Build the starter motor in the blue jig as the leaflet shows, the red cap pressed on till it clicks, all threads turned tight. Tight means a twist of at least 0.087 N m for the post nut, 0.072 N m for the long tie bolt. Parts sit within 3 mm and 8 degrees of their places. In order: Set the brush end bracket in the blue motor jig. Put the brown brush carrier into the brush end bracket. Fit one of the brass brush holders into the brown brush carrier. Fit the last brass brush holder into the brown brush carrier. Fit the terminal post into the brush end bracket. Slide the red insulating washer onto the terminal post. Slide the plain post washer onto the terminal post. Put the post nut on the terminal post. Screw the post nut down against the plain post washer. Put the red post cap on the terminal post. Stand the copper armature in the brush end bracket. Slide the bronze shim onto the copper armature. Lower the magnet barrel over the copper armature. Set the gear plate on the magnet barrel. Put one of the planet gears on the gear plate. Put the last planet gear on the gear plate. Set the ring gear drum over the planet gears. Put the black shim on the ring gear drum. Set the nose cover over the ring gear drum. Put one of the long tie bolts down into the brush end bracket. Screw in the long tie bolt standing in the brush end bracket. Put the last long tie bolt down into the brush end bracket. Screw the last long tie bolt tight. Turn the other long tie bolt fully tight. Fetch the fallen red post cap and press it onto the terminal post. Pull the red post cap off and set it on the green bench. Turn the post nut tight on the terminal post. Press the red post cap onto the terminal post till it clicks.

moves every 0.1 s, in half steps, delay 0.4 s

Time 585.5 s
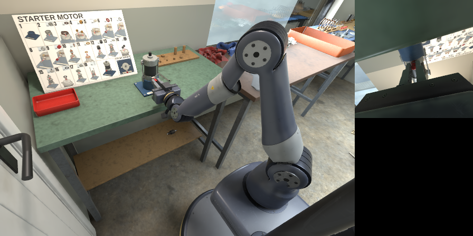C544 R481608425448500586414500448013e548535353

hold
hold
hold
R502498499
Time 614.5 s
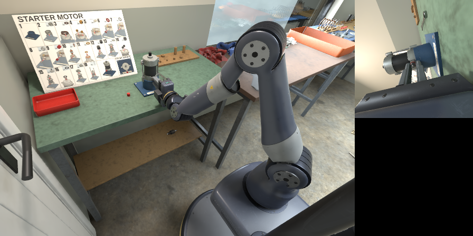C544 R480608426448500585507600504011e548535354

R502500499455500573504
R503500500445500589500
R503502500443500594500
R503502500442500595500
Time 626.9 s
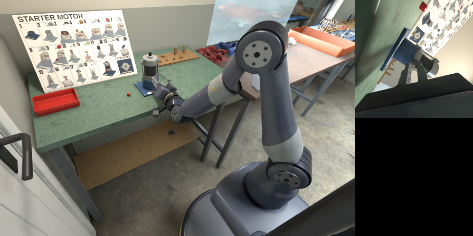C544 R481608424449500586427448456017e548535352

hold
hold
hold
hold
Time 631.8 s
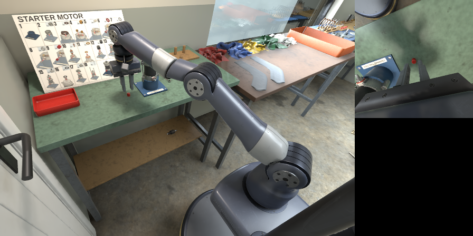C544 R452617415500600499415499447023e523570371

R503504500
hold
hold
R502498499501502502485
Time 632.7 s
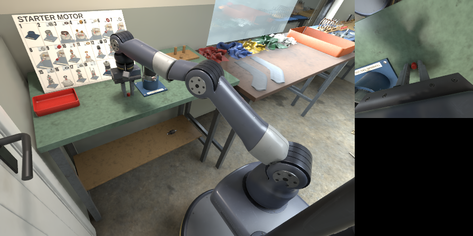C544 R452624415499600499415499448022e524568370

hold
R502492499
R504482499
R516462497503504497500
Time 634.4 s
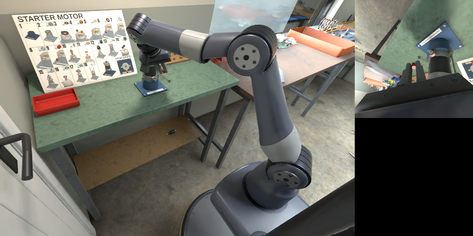C544 R493595426534580549406533510013e546537354

R477484507567456508500
R452504491555442508500
R436530471536434508500
R430554455519430507500
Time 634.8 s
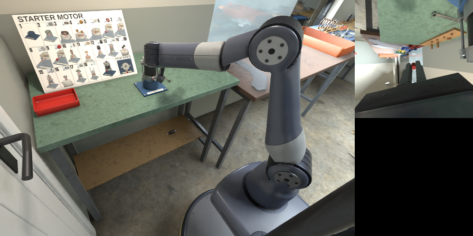C544 R509584437540534585408520535013e553531349

R431574441505432506500
R437584436494438502500
R449576446490450501500
R463562463490464501500
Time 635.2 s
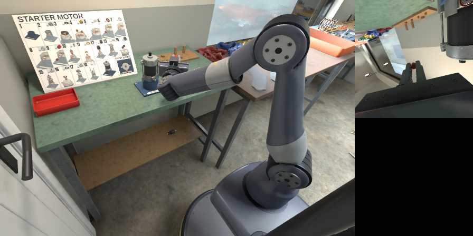C544 R500585435501496600400504501013e554530347

R477542485493478501500
R489520502497490500500
R497506505
hold
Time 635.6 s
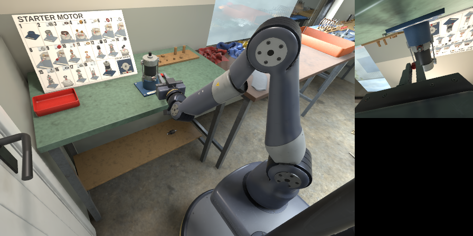C544 R487602423457497590410501457013e551532349

hold
hold
hold
R501496502
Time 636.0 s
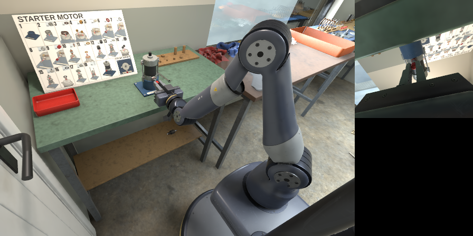C544 R483608421448500586414500448013e549534351

R498496504
R498498507
R498498507
R498498507
R498498507
R498498504
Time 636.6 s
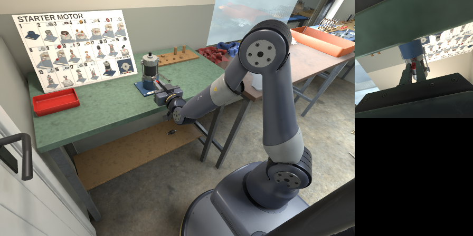C544 R483608422448500586414500448013e549534351

hold
hold
R503500500
hold
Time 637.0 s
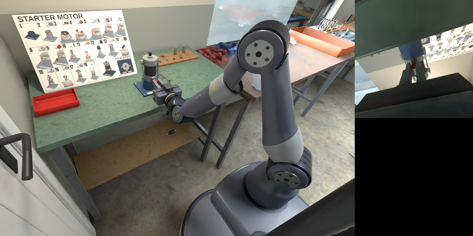C544 R482608423448500586414500448013e548534352

R500500503
R498498507
R497498508
R497498508
R498498507
R498498507
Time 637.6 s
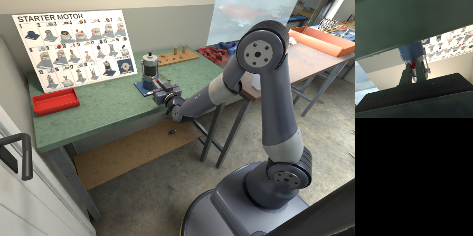C544 R481608424448500586414500448013e548534352

hold
R498498507
hold
hold
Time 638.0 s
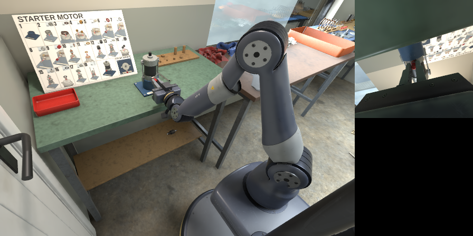C544 R481608425448500586414500448013e548535353

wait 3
R501500504
R501500502
R504500499
R505500496
R506500495
hold
hold
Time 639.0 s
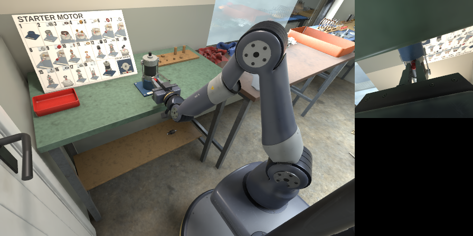C544 R481608425448500586414500448013e548535353

hold
hold
hold
hold
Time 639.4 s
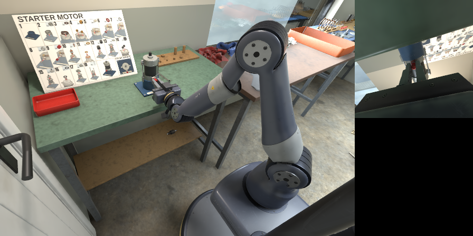C544 R481608425448500586414500448013e548535353

hold
R503500497
R502500499
hold
hold
R503500500500500500510
R503500500500500500506
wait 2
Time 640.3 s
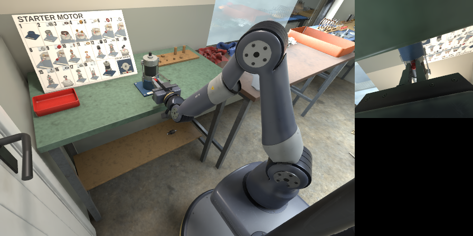C544 R481608425448500586414500448013e548535353

hold
hold
R505498493
R510496487
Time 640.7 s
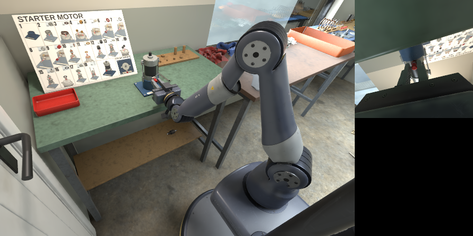C544 R481608425448500586414500448019e548535353

R518496474
R524496464
R529486457
R533472453
R535450452
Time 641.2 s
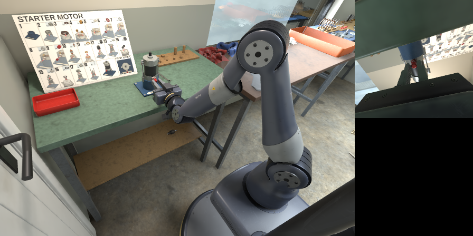C544 R482608423448500586414500448019e548534352

R535436454500500500540
R525444465500500500540
R517460477500500500540
R509478489500500500540
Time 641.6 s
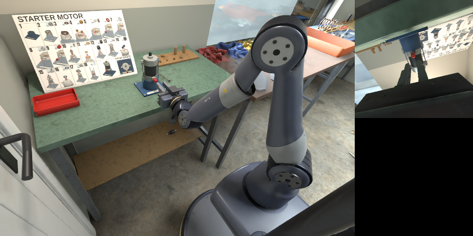C544 R489604413448500586414500448019e553530346

R503492497498500501540
R500500500500500500533
hold
hold
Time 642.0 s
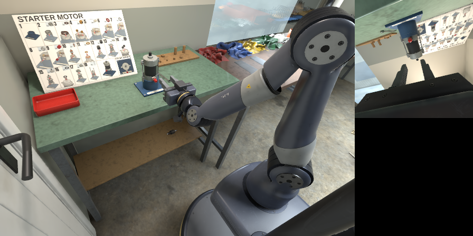C544 R493593406448500586414500448042e566523338

R501498502
hold
hold
hold
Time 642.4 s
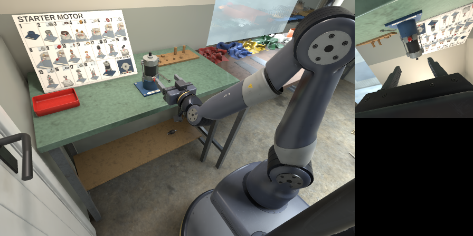C544 R493593406448500586414500448078e567523337

hold
hold
R501500502
hold
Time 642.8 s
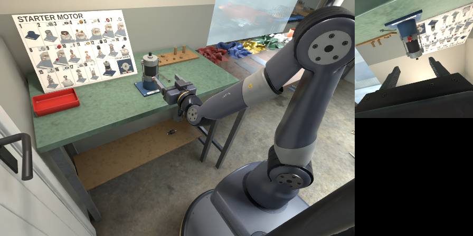C544 R493593406448500586414500448080e567523337

hold
hold
hold
hold
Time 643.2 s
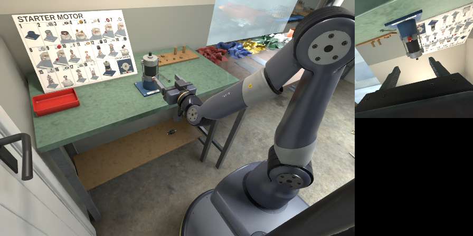C544 R493593406448500586414500448080e567523337

done
